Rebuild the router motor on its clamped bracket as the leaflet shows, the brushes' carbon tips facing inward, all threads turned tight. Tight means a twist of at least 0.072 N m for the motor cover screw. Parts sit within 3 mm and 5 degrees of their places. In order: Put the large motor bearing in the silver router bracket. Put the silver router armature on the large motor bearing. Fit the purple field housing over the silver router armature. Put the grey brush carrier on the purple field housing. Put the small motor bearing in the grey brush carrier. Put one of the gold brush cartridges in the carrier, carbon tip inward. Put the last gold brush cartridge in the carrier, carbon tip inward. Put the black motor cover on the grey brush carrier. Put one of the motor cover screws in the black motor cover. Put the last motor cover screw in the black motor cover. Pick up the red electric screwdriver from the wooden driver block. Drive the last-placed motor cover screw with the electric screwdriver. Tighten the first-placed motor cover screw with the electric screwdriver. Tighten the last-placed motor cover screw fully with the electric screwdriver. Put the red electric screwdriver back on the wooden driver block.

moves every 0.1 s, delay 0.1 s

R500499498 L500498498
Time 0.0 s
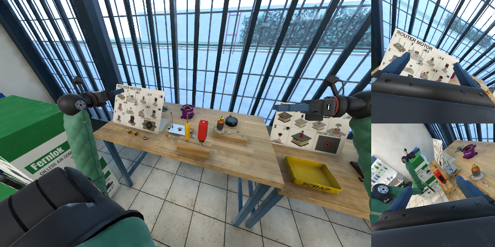C536 R584555351413526541549540578110e653634248 L404563413526513596595480477110e396670309 E532536

R500497498 L500497498
R501494499e499496502 L500493499e501495501
R501489499e498490501 L500488499e501490500
R500484498e499485501 L500483498e502485500
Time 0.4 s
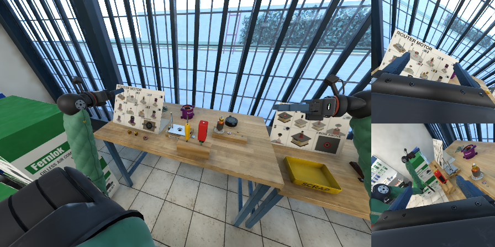C536 R584555352413526541549540578110e653635248 L404563413526513596595480477110e395671309 E532536

R500480498e499482501 L500480498e502482500
R500475498e499478503 L501475498e500478502
R500472498e500476504 L501472498e498476505
R500474498e500478504 L500474498e498477505
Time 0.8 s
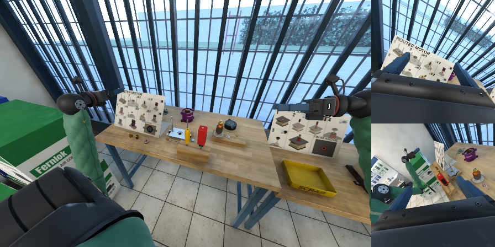C536 R583555351413526541549540578110e653635248 L404563413526513596595480477110e395671309 E532536

R501477499e499480502 L500477499e500479502
R501479499e499480501 L500478499e501479501
R501478498e499479501 L500477498e501479501
R500479498e498480501 L500478498e501480500
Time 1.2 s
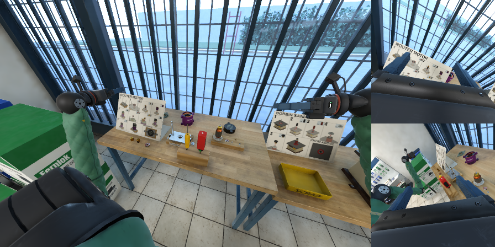C536 R584554351413526541549540578110e653634249 L404562413526513596595480477110e395670310 E532536

R500478498e498480502 L501478498e501480501
R500478498e498480502 L501478498e501480501
R500478498e499480502 L500478498e501480502
R500479498e499481502 L500478498e501480501
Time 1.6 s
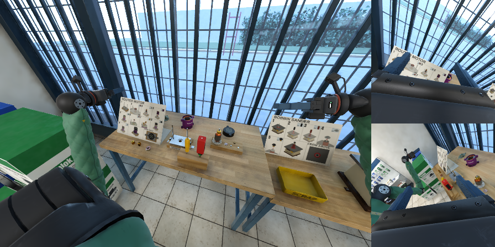C536 R583554351413526541549540578110e653634249 L404562413526513596595480477110e395670310 E532536

R501480498e498481501 L500479499e501480500
R501479498e498481501 L500478498e501480500
R500477498e499479502 L500477498e501479502
R500477498e499479502 L500477498e501479502
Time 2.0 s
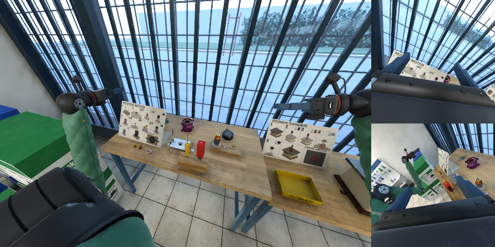C536 R584554351413526541549540578110e653635248 L404562413526513596595480477110e395670309 E532536

R501478499e499480502 L500478498e501479501
R501479499e498481501 L501478498e501480501
R500479498e499480501 L501478498e501480501
R500478498e499480502 L500477498e501479502
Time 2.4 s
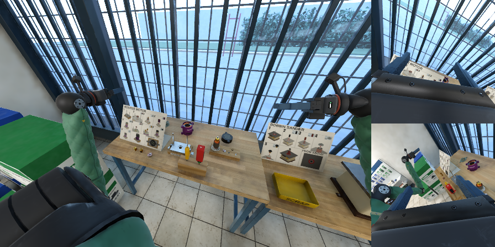C536 R584554351413526541549540578110e653634248 L404562413526513596595480477110e395670309 E532536

R500478498e499480502 L500477498e501479502
R500479498e498481502 L500478498e501480501
R501480498e498481501 L500480498e502481500
R501483498e497483500 L500483498e504482497
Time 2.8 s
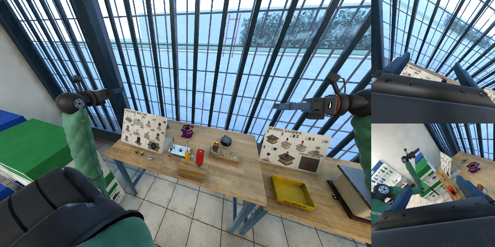C536 R583554351413526541549540578110e653634248 L404562413526513596595480477110e395670309 E532536

R501487498e497487499 L501487498e504487497
R500493498e498493501 L501492498e503493499
R500497498
hold
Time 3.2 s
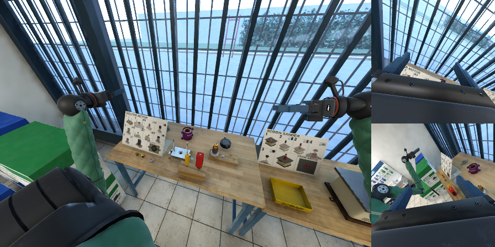C536 R583556351413526541549540578110e653635247 L404564413526513596595480477110e396670308 E532536

hold
hold
hold
B501502503
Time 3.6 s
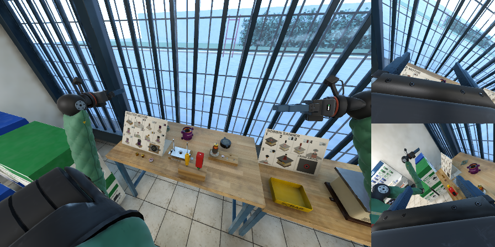C536 R583556351413526541549540578110e653634247 L404564413526513596595480477110e396670308 E532536

B505507513
B511515527
B517523540
B521530552
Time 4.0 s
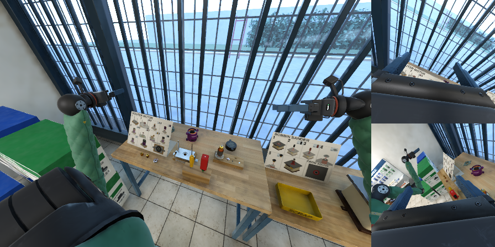C536 R583555352413526541548540578110e652635246 L404562414526512596595480477110e396670311 E532536

B524535561
B527540570
B528542574
B529543575
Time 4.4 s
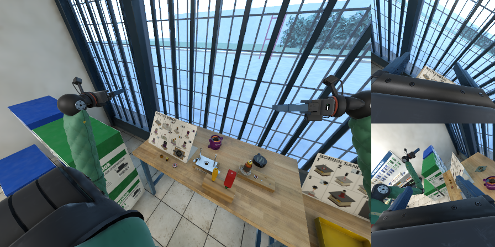C536 R583556351413526541548540578110e653634240 L404564413526513596595480477110e398670308 E532536

B528542573
B526538567
L501497497 B523533558
B519528549
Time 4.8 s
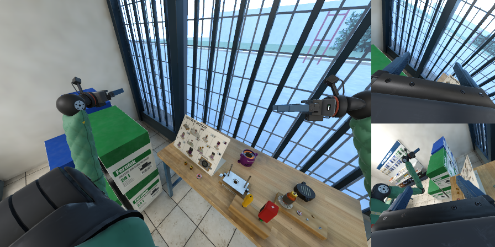C536 R583555350413527541549540578110e654634240 L404564412526513596595479477110e399670306 E532536

B514520536
B509512522
hold
hold
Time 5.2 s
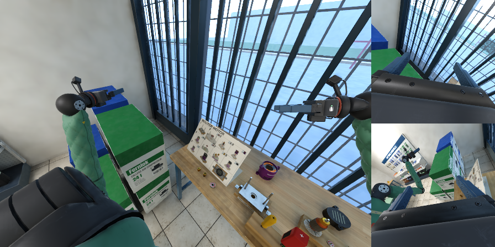C536 R584555350413527541549540578110e654634244 L405564411526513596595480477110e397670306 E532536

hold
hold
hold
hold
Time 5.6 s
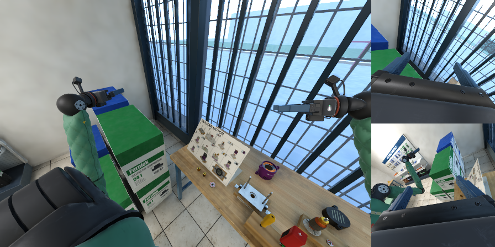C536 R583555351413526541548540578110e652635248 L404563413526513596595480477110e395670309 E532536

hold
hold
hold
hold
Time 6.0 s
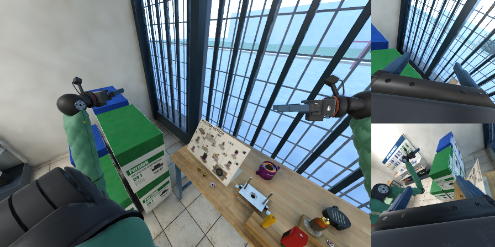C536 R583555351413526541549540578110e653634247 L404564413526513596595480477110e396670308 E532536

E496502
E477509
E446521
E413535
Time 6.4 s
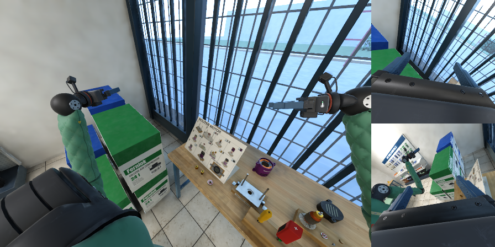C537 R577555355411526537545540580110e651634255 L395563408521513597596480482110e392670303 E529537

E389544
E383547
E395542
E425530
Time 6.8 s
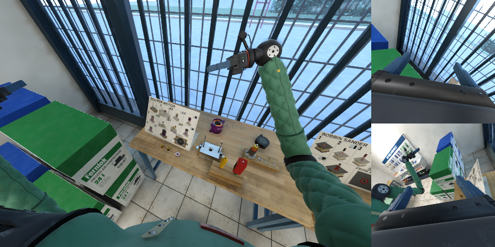C548 R515551378404526494505540592110e625630320 L328560346476513596594480526110e371666250 E503547

hold
hold
hold
hold
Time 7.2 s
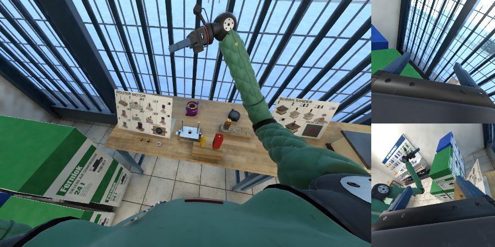C552 R485550379407526475487540591110e605629344 L308558311458513590588480544110e369665225 E492552

hold
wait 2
Re506494502
Re522482504
Re532473504
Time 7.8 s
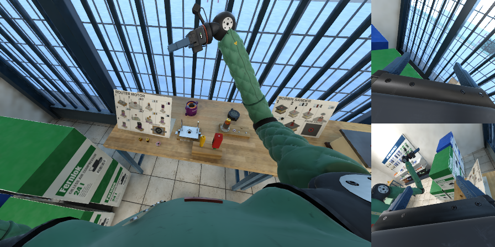C552 R485550379407526475487540591110e606628344 L308558310458513590587480544110e370665225 E492552

Re534469504
Re531469504
Re528469503
Re526468503
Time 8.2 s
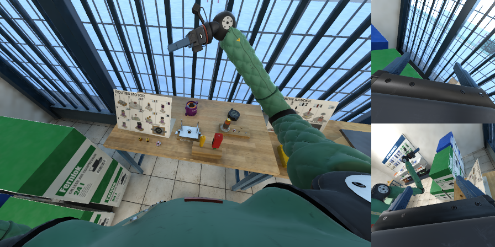C552 R485550379407526475487540591110e621615346 L308558310458513590587480544110e369665225 E492552

Re525467502
Re523467502
Re519468502
Re517468502
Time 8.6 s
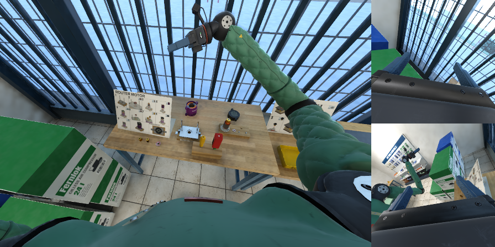C552 R485550379407526475487540591110e633601346 L308558310458513590587480544110e369665225 E492552

Re516469501
Re514469501
Re512471501
Re511470501
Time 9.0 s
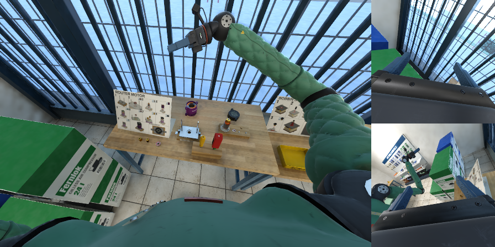C552 R485550379407526475487540591110e641587346 L308558310458513590587480544110e369665225 E492552

Re509470501
Re507472501
Re508471500
Re504474501
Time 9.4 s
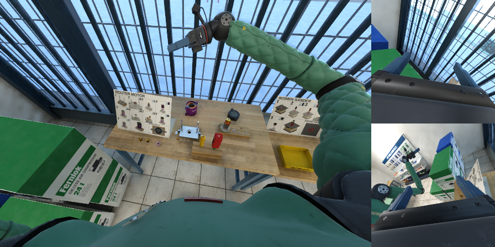C552 R485550379407526475487540591110e647573346 L308558310458513590587480544110e369665225 E492552

Re503475501
Re505473500
Re504473500
Re500478501
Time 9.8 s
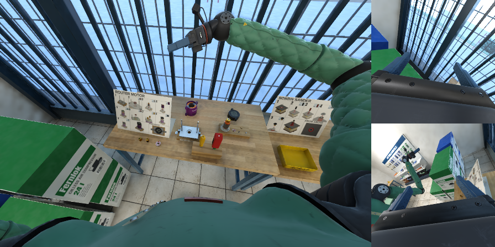C552 R485550379407526475487540591110e650560345 L308558310458513590587480544110e369664225 E492552

hold
hold
hold
hold
